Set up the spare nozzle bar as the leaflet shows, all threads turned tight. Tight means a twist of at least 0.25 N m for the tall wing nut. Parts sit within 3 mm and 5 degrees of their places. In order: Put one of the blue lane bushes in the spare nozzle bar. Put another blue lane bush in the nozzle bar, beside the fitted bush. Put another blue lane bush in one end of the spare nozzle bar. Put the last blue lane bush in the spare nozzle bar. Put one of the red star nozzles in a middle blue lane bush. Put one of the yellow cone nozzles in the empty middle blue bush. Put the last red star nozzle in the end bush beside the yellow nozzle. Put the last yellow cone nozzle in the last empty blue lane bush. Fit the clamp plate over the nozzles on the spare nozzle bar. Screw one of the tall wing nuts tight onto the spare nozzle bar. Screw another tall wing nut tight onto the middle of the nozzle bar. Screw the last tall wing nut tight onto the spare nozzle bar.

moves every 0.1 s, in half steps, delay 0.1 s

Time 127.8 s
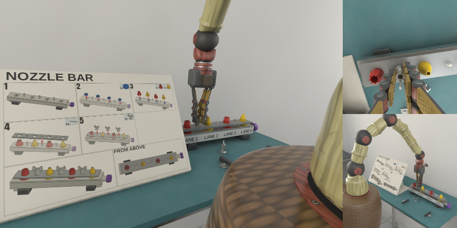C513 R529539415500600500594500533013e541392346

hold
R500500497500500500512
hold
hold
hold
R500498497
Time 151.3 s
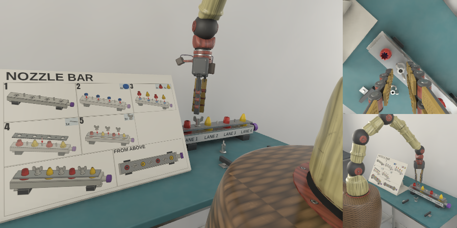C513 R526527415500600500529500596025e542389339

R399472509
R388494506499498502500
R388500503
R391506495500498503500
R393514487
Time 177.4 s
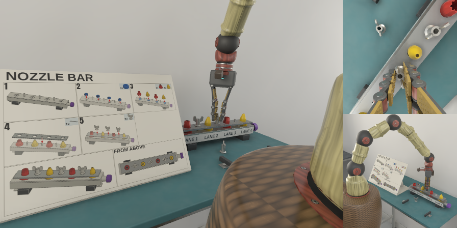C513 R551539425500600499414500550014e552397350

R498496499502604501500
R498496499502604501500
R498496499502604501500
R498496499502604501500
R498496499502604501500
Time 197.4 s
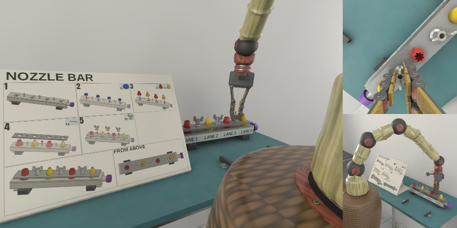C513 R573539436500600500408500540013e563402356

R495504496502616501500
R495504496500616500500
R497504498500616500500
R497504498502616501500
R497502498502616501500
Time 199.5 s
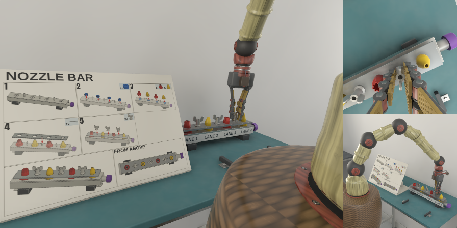C513 R572540437500600500600500503017e563403357

R499488494502498501500
R499458494500486500500
R501430496500468500500
R501442498501432498500
R501476496500402500500
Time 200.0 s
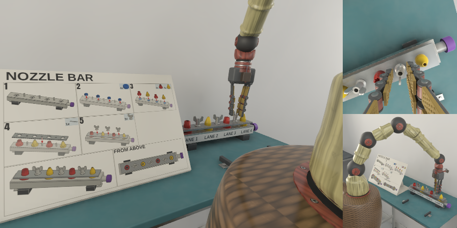C513 R572533437500600500599500514025e563399354

R498498499498388499500
R499498502500386500500
R498498499500384500500
R499496494500384500500
R499496494501384498500
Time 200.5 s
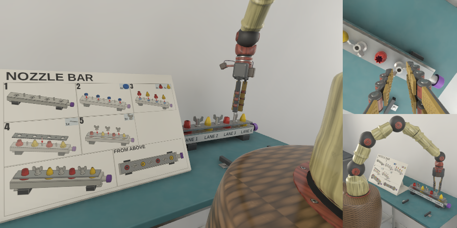C513 R572531437500600500545500589025e563398353

R498496496501384498500
R498496499500384500500
R498496499498384499500
R500496497500386500500
R498496496500386500500
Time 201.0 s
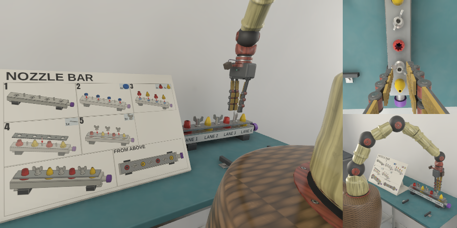C513 R572531436500600500445500584025e563398353

R500496497500384500500
R500496497501384498500
R500498497501384498500
R500496497500384500500
R498496499500384500500
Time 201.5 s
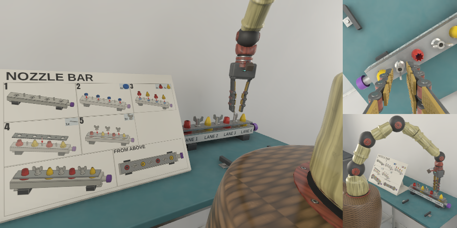C513 R572531436500600500401500484025e563398353

R498496499501386498500
R498496496501386498500
R498496496501384498500
R500496497500384500500
R500498497498384499500
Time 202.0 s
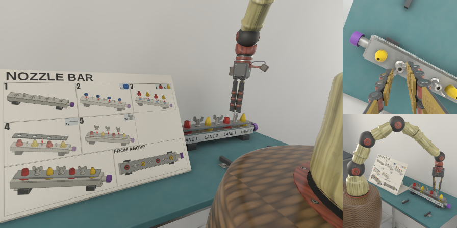C513 R572531436500600500464500407025e563398353

R500496497501384498500
R498496496501384498500
R498496496500386500500
R498496499500386500500
R498496499500384500500
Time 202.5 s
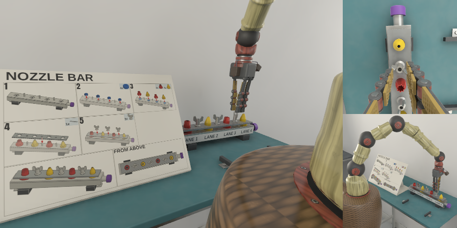C513 R572531436500600500553500415025e563398353

R500500497501392498500
R498516496501430498500
R498532496
R500536497500496500500
R500526497
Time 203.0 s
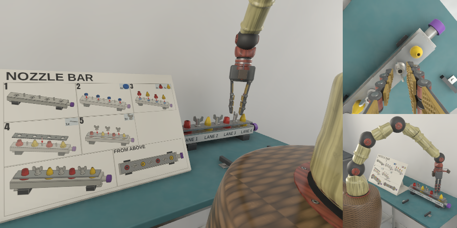C513 R572534436500600500596500472025e563400355

R500510497
hold
hold
hold
hold
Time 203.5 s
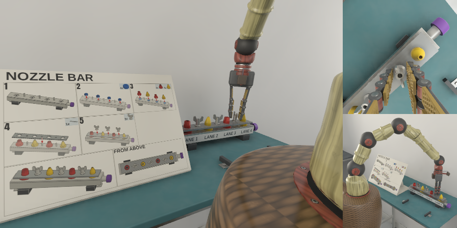C513 R572538436500600500596500472025e563402356

R498498499500502500483
R498498499500508500500
R500496497500518500500
R500496497500532500500
R500496497500564500500
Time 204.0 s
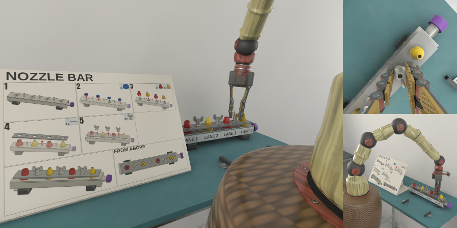C513 R573539436500600500593500464019e563402356

R497496498500594500500
R498496496500612500500
R498496496502616501500
R498496496500616500500
R498496496500614500500
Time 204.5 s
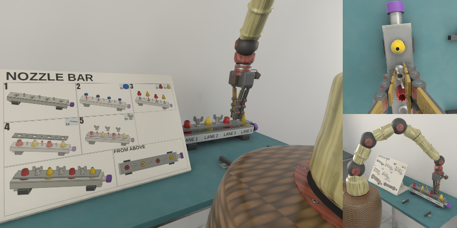C513 R573539436500600500521500402013e563402356

R498496496500614500500
R498496496500616500500
R497496498500616503500
R497496498500616503500
R497496498502616501500
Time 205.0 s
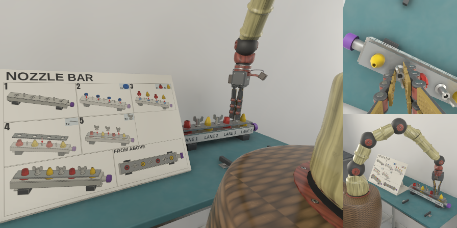C513 R573539436500600500434500425013e563402356

R497496498500616500500
R498496499500616503500
R498496499500616503500
R498496499502616501500
R498496499502614501500
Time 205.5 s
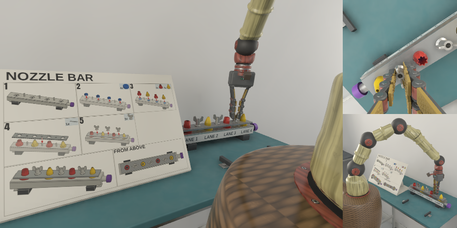C513 R573539436500600500402500520013e563402356

R498496499502614501500
R498496499502616501500
R498496499502616501500
R498496499502616501500
R498496499502616501500
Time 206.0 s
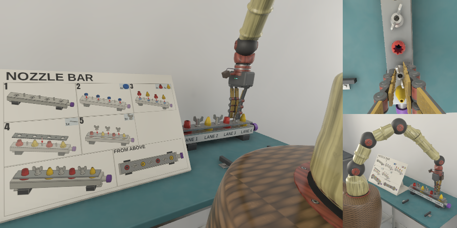C513 R573539436500600500467500594013e563402356

R498496499502616501500
R498496499502616501500
R498496499502616501500
R498496499502616501500
R498496499501616498500
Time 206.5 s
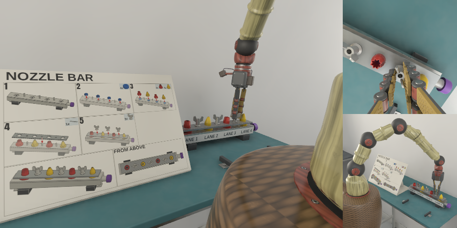C513 R572539436499600500565501576013e563402356

R498496499501614498500
R498496499500606500500
R500496497500570500500
hold
hold
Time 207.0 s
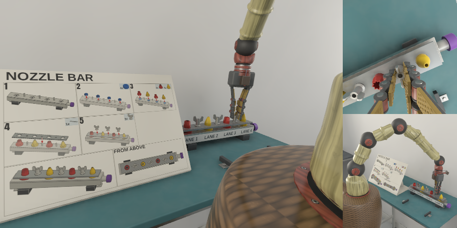C513 R572539436500600500600500504013e563402357

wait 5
R500494497501500498512
hold
hold
hold
hold
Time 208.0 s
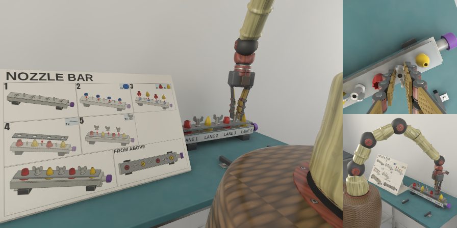C513 R573539436500600500600500504019e563402356

R498498496
R498482496500492500500
R500452497500478500500
R501444498500454500500
R500464497500424500500
